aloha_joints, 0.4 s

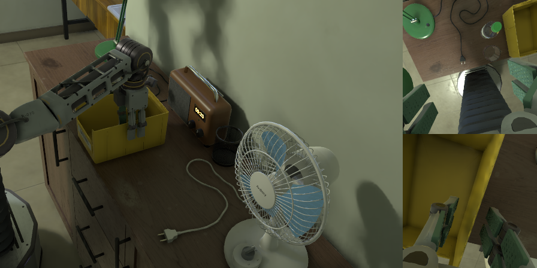R joints 16 44 -17 101 47 -101 20, 527 -386 105, 0 0 -100, -1 -100 0, 47. L joints 103 21 -86 95 102 -97 75, 507 -24 423, 0 0 -100, 0 -100 0, 112. Torso joints 450. Camera 75 -1289 904, 48 62 -62, 84 -53 12
[1.792, 0.366, -1.506, 1.661, 1.788, -1.694, 1.316, 1.00, 0.275, 0.769, -0.290, 1.755, 0.817, -1.760, 0.349, 0.42, 0.450]

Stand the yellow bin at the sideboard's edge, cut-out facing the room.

[1.792, 0.366, -1.505, 1.661, 1.789, -1.694, 1.316, 1.00, 0.370, 0.850, -0.309, 1.823, 0.940, -1.848, 0.415, 0.85, 0.449]
